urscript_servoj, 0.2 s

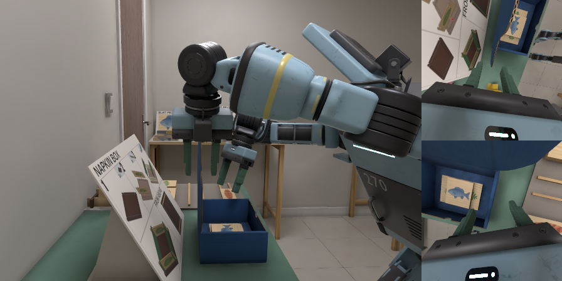R joints 115 35 -73 108 -105 92 49, 544 -123 118, 32 12 -94, 36 -93 1, 74. L joints 137 15 -87 41 -71 101 -64, 657 153 238, -2 -25 -97, -100 7 0, 40. Torso joints 370. Base. Camera 723 748 387, -14 -98 -15, -99 14 1
servoj([2.0075, 0.6169, -1.2798, 1.8899, -1.8353, 1.6042, 0.8534]) # right
rq_move(84) # right
servoj([2.3833, 0.2643, -1.5241, 0.7079, -1.2380, 1.7610, -1.1230]) # left
rq_move(162) # left
set_torso([0.370])
set_base([0.000, 0.000, 0.0000])

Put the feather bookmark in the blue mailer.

servoj([1.9873, 0.7099, -1.2539, 1.9142, -1.7731, 1.5687, 0.6363]) # right
set_base([0.000, 0.000, 0.0001])
